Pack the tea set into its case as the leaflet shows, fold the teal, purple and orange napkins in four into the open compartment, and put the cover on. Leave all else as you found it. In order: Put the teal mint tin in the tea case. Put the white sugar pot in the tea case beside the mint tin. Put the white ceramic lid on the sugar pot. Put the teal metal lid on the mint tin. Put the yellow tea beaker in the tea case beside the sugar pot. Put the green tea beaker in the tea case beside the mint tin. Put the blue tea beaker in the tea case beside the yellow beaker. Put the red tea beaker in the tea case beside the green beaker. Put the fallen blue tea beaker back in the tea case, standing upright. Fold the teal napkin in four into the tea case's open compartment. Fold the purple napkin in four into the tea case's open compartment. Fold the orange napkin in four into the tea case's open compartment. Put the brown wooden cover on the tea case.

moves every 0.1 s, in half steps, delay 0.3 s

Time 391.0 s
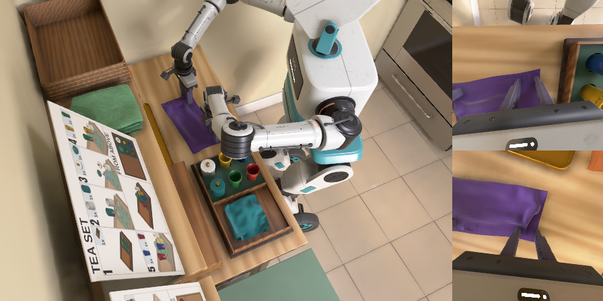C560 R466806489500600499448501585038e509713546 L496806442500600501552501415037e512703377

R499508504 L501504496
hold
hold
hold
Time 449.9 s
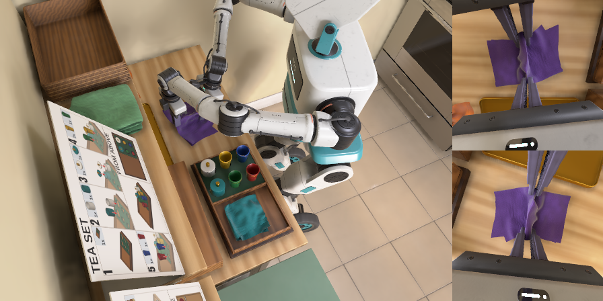C560 R480805466474595483447501585014e510715547 L458798453500600500553500415006e510713401

hold
R500504500500500500495
R500504500501500499495
hold
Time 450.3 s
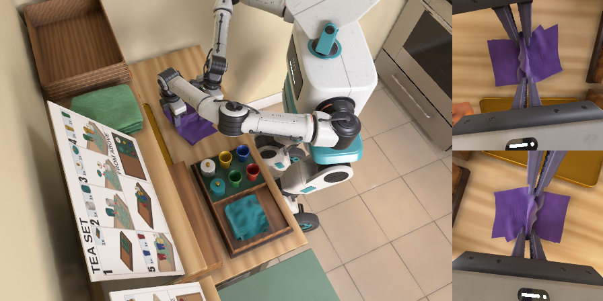C560 R480805466474595483447500585011e510715547 L458798453500600500553500415006e510713401

L499502499
hold
hold
L500500500
hold
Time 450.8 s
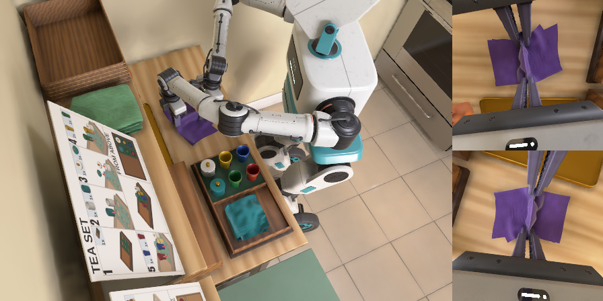C560 R480805466474595484447500585009e509715547 L458798452500600500553500415006e510713401

hold
R501502501
R501500501
R501492501 L500498500
R501484501 L500496500
R501478501 L500494500
R504474501 L501492501
R507470504 L506488503
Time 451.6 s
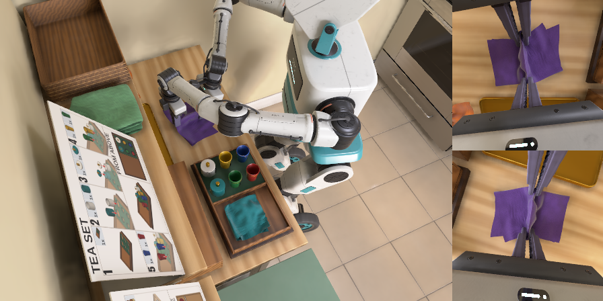C560 R481804466474595484447500585009e509715547 L458798452500600500553500415006e510713401

R508470506 L507486504
R510472507 L507482504
R513474507 L507482504
R511478506 L507484504
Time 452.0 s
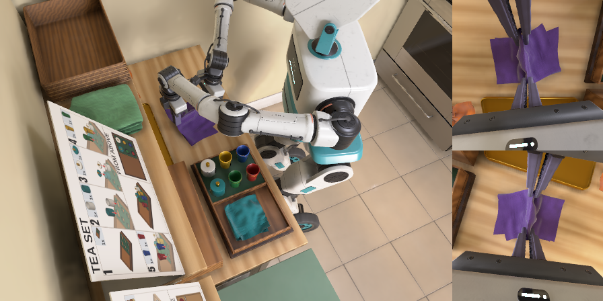C560 R482798467474595484447500585009e510712549 L459796453500600500553500415006e510712400

R508482506 L504486501499500501500
R506488506 L501490501
R506492503
L499500499
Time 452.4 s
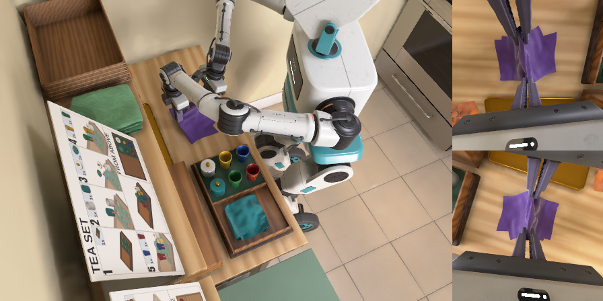C560 R484793468474595484447500585009e512710551 L461792454500600500553500415006e510709400

hold
R501500501
hold
hold
R500504500 L499502499
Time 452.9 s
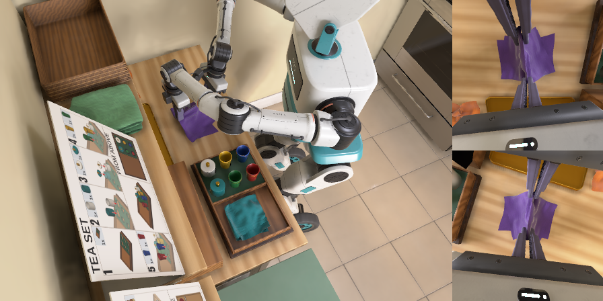C560 R484791469474595484447500585009e512709552 L462791455500600500553500415006e510708399

R499506499e499496499
R496506499 L499504499
R494504497 L500506500
R493504496 L500506500
R489504494 L500506500
R489506491 L500508500
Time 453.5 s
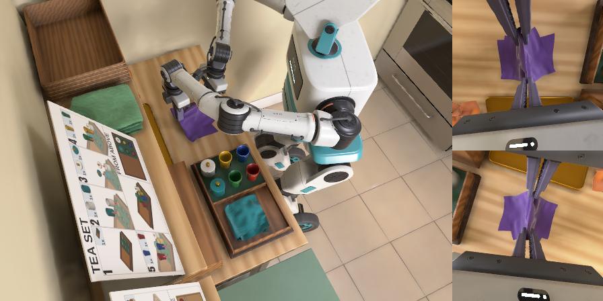C560 R484792468474595484447500585009e512708551 L462791454500600500553500415006e510708399

R489506491 L499508501
R489506494 L499508501
R489506494 L500506500
R492504494499500501500 L500506500
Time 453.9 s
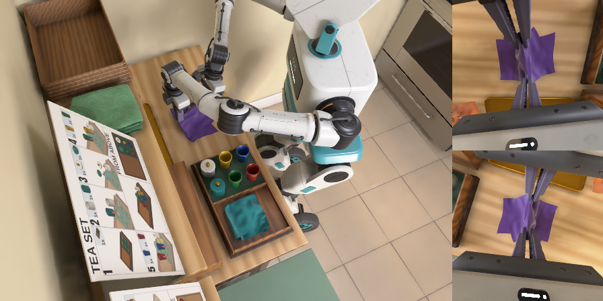C560 R482793467474595484447500585009e511709550 L462793454500600500553500415006e510709399

R493502496 L499504499
R494502497 L500504500
R496502499
hold
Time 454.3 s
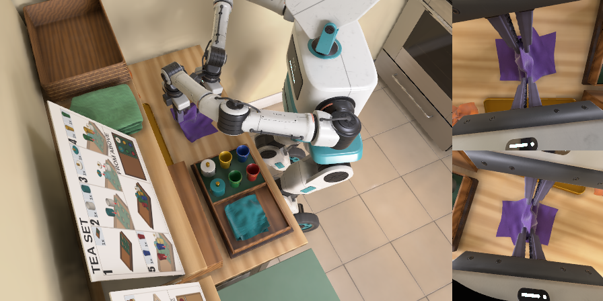C560 R480794466474595484447500585009e510710548 L461794454500600500553500415006e510710400

L500500500
R500500500
hold
R500500500500500500531
hold
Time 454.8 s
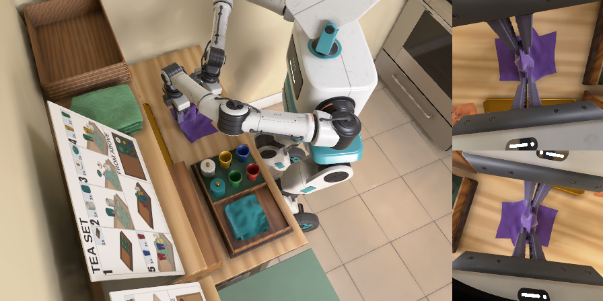C560 R479795466474595483447500585009e510710548 L461795454500600500553500415006e510710400

hold
hold
hold
hold
hold
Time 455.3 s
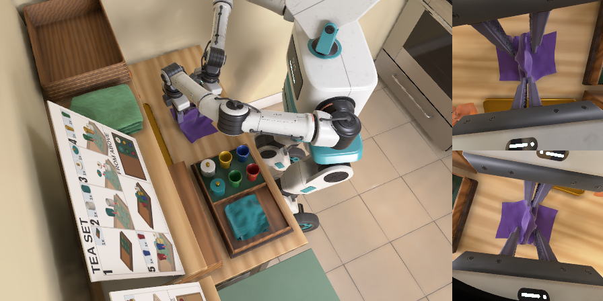C560 R479795466474595483447500585040e510710548 L461795454500600500553500415006e510710400

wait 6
R503500500500500500503 L499502499
R506498503 L499506499
R508498506 L499508499
R513498507 L497510500
R515498507500500500504 L496510499
R515496507 L497512497
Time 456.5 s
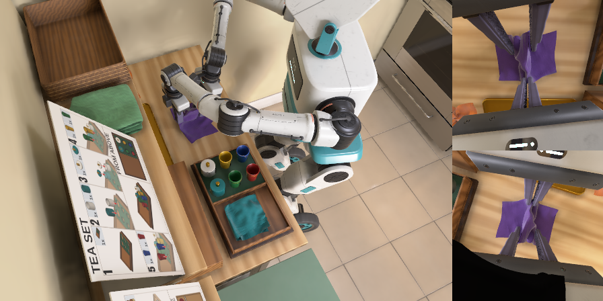C560 R480794466474595483447500585040e510710548 L461795454500600500553500415006e510710400

R514496509 L497512497
R514496509501498499500 L497512497
R515498507 L496510499
R514498506 L496510499
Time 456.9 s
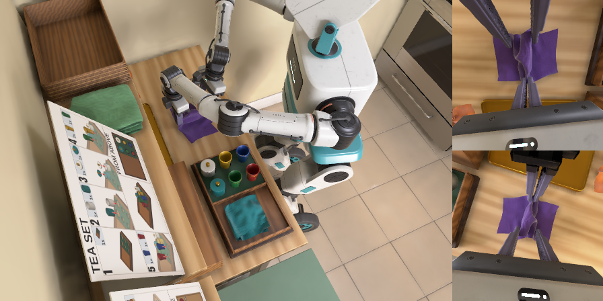C560 R483794468473595483447500585044e511710550 L461798454500600500553500415006e510712400

R511498506 L499508499
R507498504 L499506499
hold
R501500501
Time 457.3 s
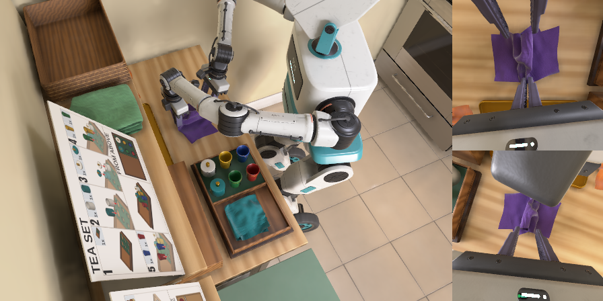C560 R486793469474595484446500584044e512710552 L460800453500600500553500415006e510713401

hold
hold
hold
hold
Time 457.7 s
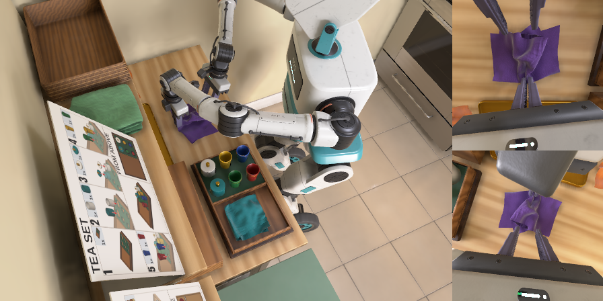C560 R486793470474595484446500584044e513709553 L460801453500600500553500415006e510714401

hold
hold
hold
L500500500500500500520
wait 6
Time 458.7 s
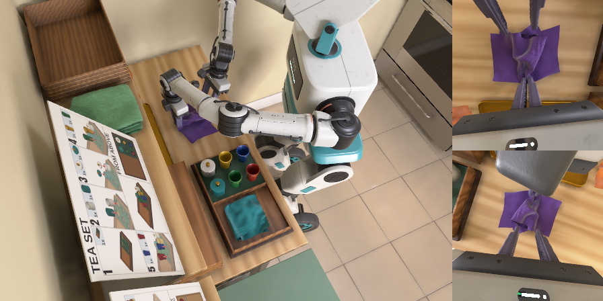C560 R486793470474595484446500584044e513709553 L460800453500600500553500415014e510714401

hold
hold
hold
R499500501500500500486 L499498499
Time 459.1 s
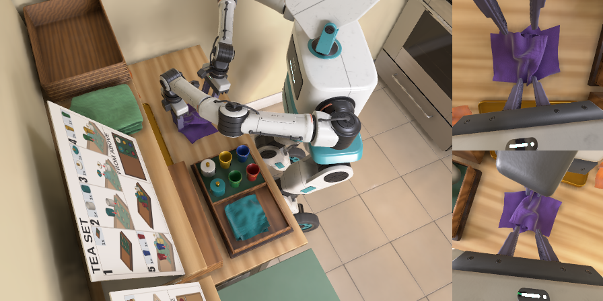C560 R486793470474595484446500584044e513709553 L460800453500600500553500415026e510714401

R499498504500500500471 L499496499
R496496507 L501488499
R493496513497500500465 L506482500503500500496
R487496518496502499500e514494523 L508476500506500500500
R484496521496500499484 L514472500510500499489
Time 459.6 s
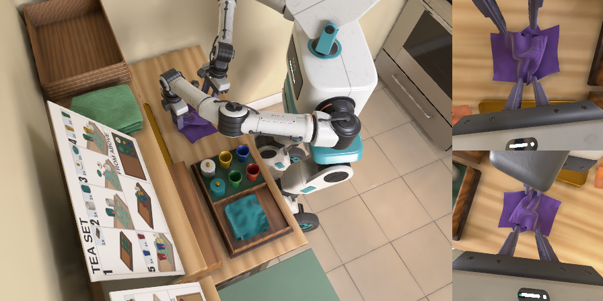C560 R486793470474595484446500584044e513709553 L460800453500600500553500415026e510714401

R481498521 L524472499514500500500
R483504520499500499495 L535478499520498500495
R484504515499500499500 L544484499525498500500
R486504511497498500500 L550490499528498500500
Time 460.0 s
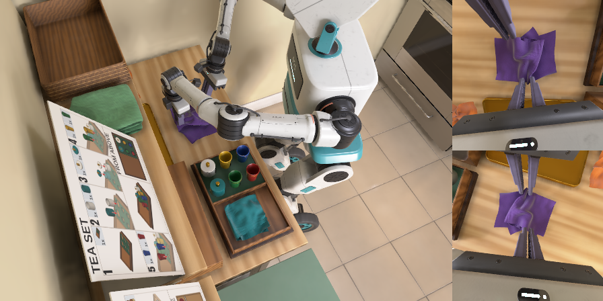C560 R483792474475595481446502584005e516709557 L462794453500600505553505415015e510710396

R489506506 L554496501527498499500
R490508504 L555502505524498499500
R493508501499500501500 L552506513521498499500
R494508500 L548508517518498499491
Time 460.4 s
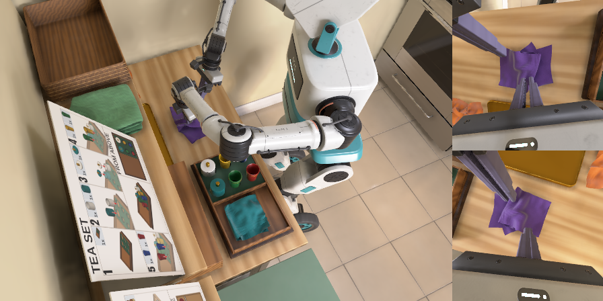C560 R480793477475595479446504584000e518709560 L472791453498597524554521419009e511707378

R494510500 L544510524516498499500
R494512497 L539512526511500497500
R496514499 L534516526509500497500
R496514499 L528518523506498500500
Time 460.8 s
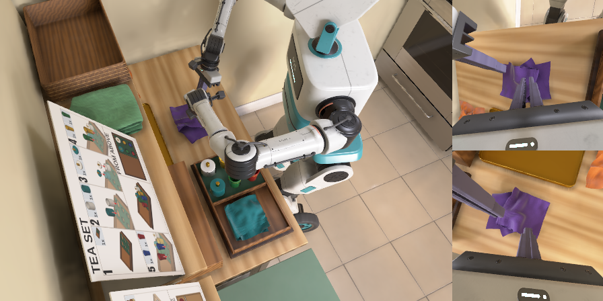C560 R479794477475594479446505584000e518711561 L481792455498593537556532423009e515709365

R499516499 L522520520506498500500
R499518499 L514522514
R499520499 L507524507
R500518500 L503524503e497506506
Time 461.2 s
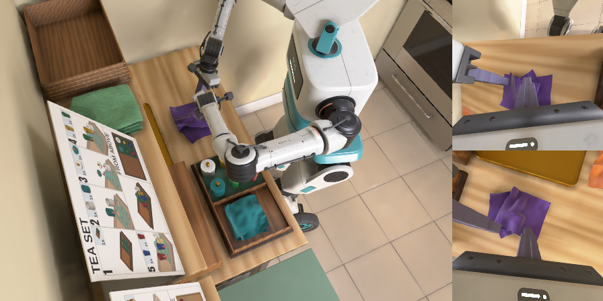C560 R478798477475594479446505584000e517712560 L490796461498590544557537427000e515712364

R500516500e497502497 L501522499e499506504
R500514500 L499518499e499506504
R499508499 L499512499
R500506500 L500508500
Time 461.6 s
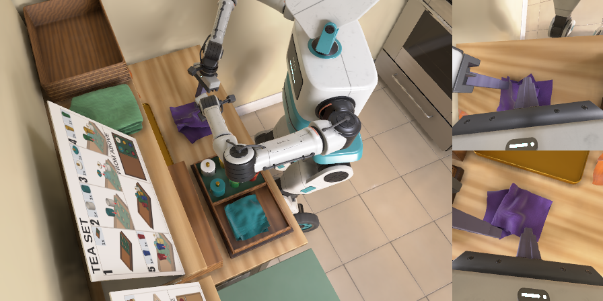C560 R478802477475594479446505584000e517714559 L491801463498589545557538427000e515714366

hold
L500502500
hold
hold
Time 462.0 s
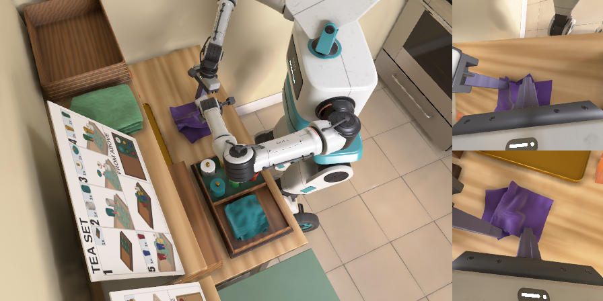C560 R477804477475594479446504584000e516715559 L491803462498589545557538427000e514715366

hold
R500502500 L500502500
hold
L500504500
R500502500 L500504500
L500504500
R500502500 L500506500
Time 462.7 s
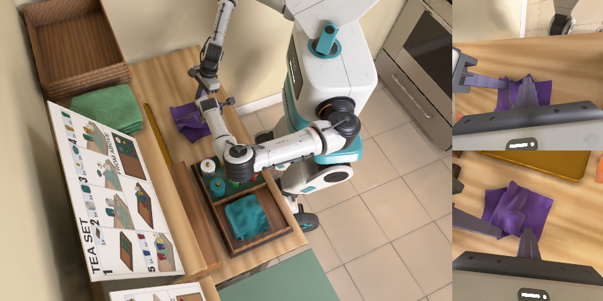C560 R477804477475594479446505584000e516715559 L491804462498589545557538427000e514715366

R500502500
L500504500
R500502500
hold
hold
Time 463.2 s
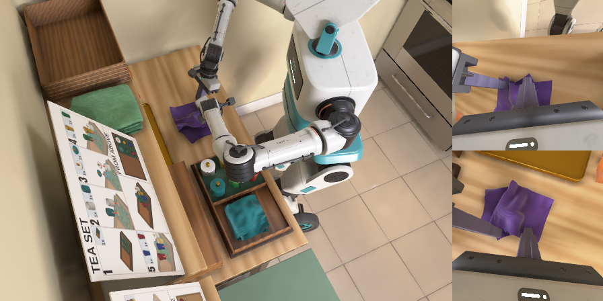C560 R477804477475594479446505584000e516715559 L491804462498589545557538427000e514716366

hold
R499500501 L501504499
R496500504 L503504497
R493500510500500497500 L504504493496502499500
R491500511 L506504489
R489500514501500499500 L506504489494502497500
R489500514503500497500 L507504487494502497500
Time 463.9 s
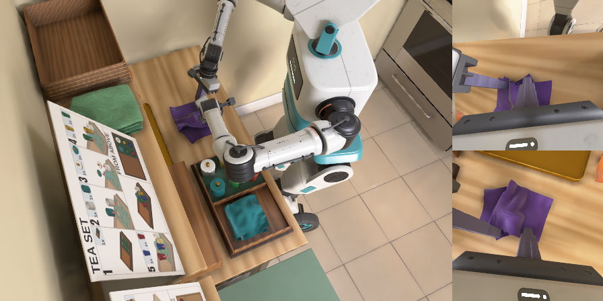C560 R477804477475594479446505584000e516715559 L491804462498589545557538427000e515716366

R489500514 L507504487494500497500
R489500514500500497500 L507504485493500499500
R489500514501500499500 L509504483492502497500
R489500514503500497500 L510504482490502496500
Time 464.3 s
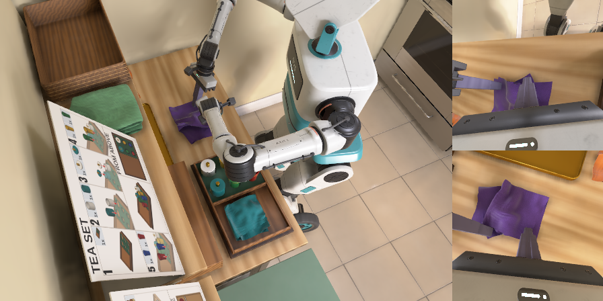C560 R475804480477595480446505584000e517715559 L492804460500591542556534425000e514715366

R489502514503500497500 L512504480490502496500
R489504514503500497500 L512504480490504496500
R489506517 L512504480489504494500
R489504514503500497500 L513504479487502496500
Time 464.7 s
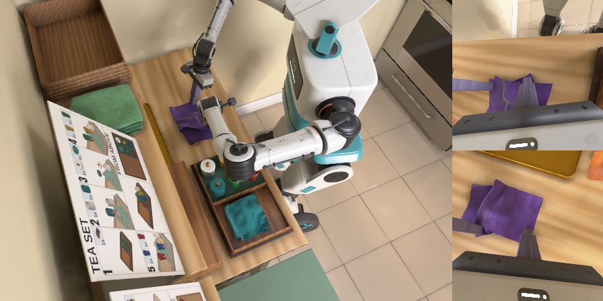C560 R472804484479596481446505584000e517715560 L494804457502593536556529423000e514713366

R490506515 L513504479487502496500
R489506514504502499500 L510504479489502494500
R493506513 L507502485492502497500
R494506508501500499500 L506502489494502497500
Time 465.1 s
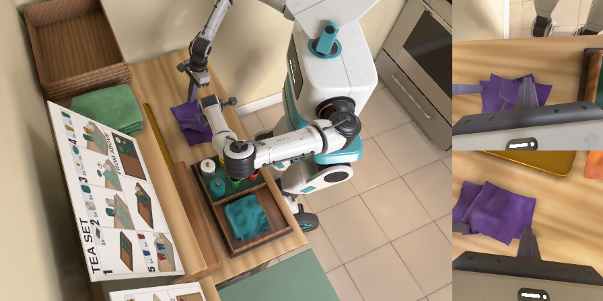C560 R470805487481597482446505584000e518715560 L496805453505596529556521420000e514711367

hold
hold
hold
hold
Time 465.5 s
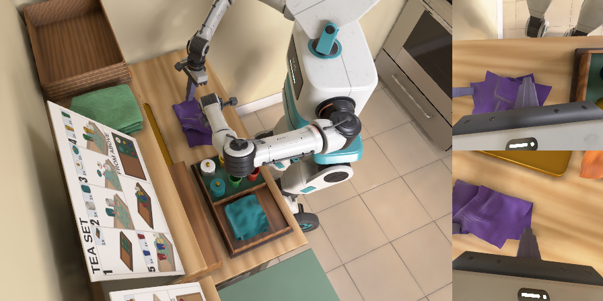C560 R468805488481597484446504584000e517715560 L498805450508597524555516418000e514710368

R501502501501500499510
R501500501501500499512 L501498501
R500494500 L504494501
R501486499500500500520 L504490501500500500510
R506482497501504501500 L506484497500500500509
R511482494501508501508 L509482494500500500513
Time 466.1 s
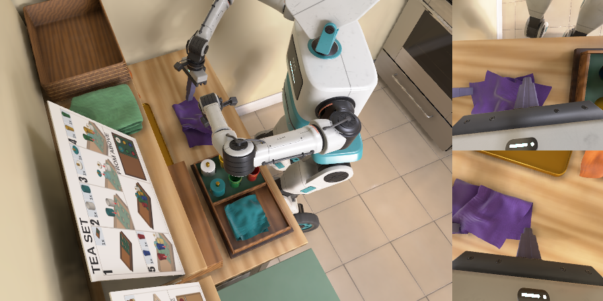C560 R468805489482597484446504584000e517714560 L498805450508597524555515418000e514710368

R520482489503514500500 L510480490
R526484483503518497500 L513478485499500499512
R533488479504522499500 L513478479
R538492476504524499500 L512480477499500499519
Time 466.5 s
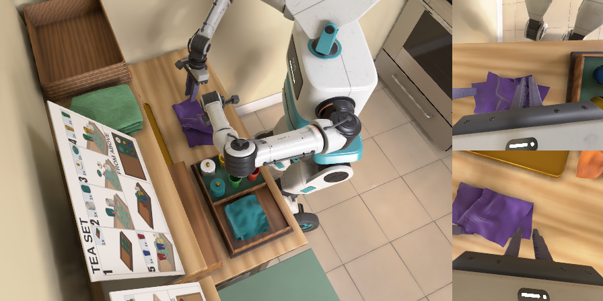C560 R470801488481597486450503587028e518713560 L500801449508597524555515418008e514708367

R541496474504524496500 L512482477500500497500
R538498473504526496503e480492469 L510486479500500497503
R538504471503524497500e479492464 L509490480
R537508472501522496500e482502467 L506492483
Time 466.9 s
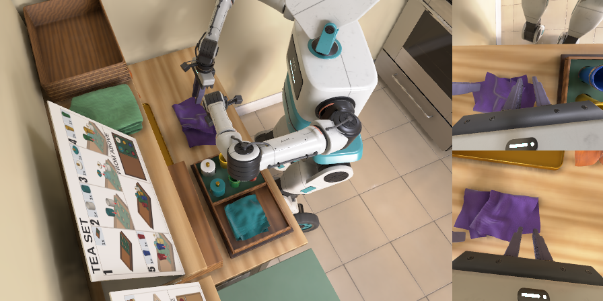C560 R478799483480598492465501594028e515711557 L502797445509597523555514418027e516705362

R531512475500518494500 L503496486
R523516480500514497500 L503500489
R516516485499510499500 L501498493
R511518492500506497500 L501500496
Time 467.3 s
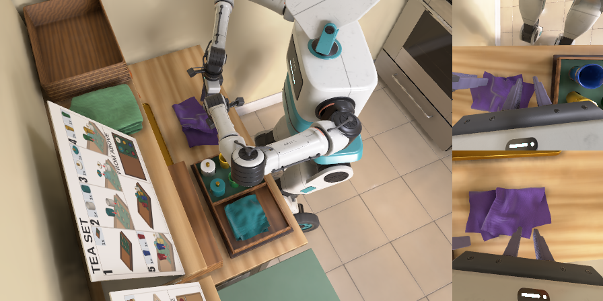C560 R486800477482598497482499598031e511710550 L504795441510597523555514418030e519704358

R506518497
R501516499 L499500499
R500510500
R500506500
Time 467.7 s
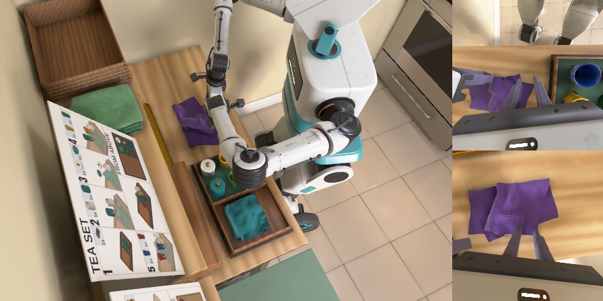C560 R489803474484599499489500599031e509713546 L504794439510597523555514418030e520704356

hold
hold
R499502501500500500497
hold
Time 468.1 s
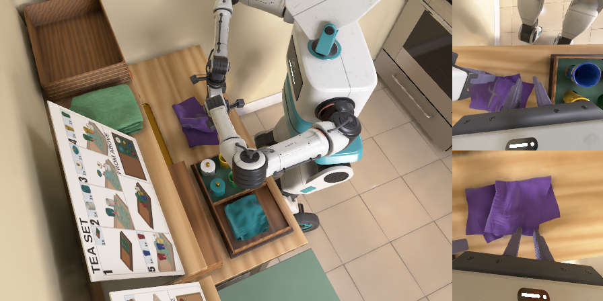C560 R489805474484599498489500599031e509714546 L504794439510597523555514418030e520704356

hold
R500502500501500501509
hold
hold
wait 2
